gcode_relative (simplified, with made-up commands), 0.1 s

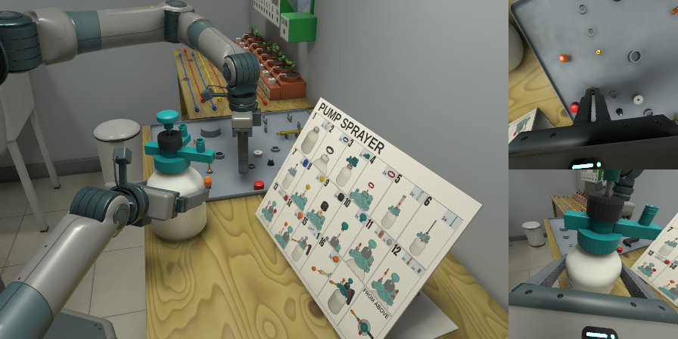R 456 189 93, 2 91 -42, 100 -2 0, 117. L 530 416 34, 0 0 -100, -30 95 0, 9. Base. Camera 836 -485 593, -25 82 -51, 96 29 0

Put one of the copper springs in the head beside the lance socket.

T1 G91 G1 X0.0 Y0.0 Z0.0 A0.0 B0.0 C0.0 S107.5
T2 G91 G1 X0.2 Y-4.7 Z21.6 A-0.2 B0.4 C-0.5 S7.9
